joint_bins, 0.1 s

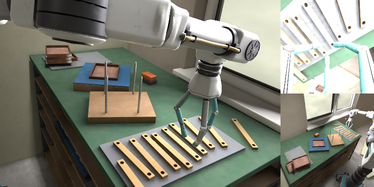R joints 57 102 -70 73 -79 77 -116, 329 -726 883, 0 0 -100, -3 -100 0, 39, tips 0 -26 199, 22 13 200, -23 13 200. Torso joints 325. Base. Camera -258 -841 1290, 80 41 -44, 49 -87 8

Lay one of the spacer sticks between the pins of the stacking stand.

127 132 126 132 130 125 143 58 128 128 128 128 128 128 128 128 128 128 128 128 128
